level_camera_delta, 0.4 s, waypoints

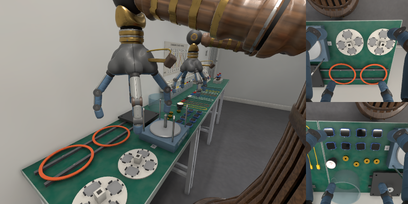R 221 210 805, 1 100 0, -97 1 -23, 174, tips 0 -97 179, 97 0 179, 0 97 179, -97 0 179. L -52 161 373, 0 100 0, 20 0 -98, 175, tips 0 97 179, 97 0 179, 0 -97 179, -97 0 179. Camera 1205, 0 34 94, 100 -1 0

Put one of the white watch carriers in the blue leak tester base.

R483598496500495501475t500510500i482500500m500482500r518500500 L499526508500507500475t500490500i482500500m500518500r518500500
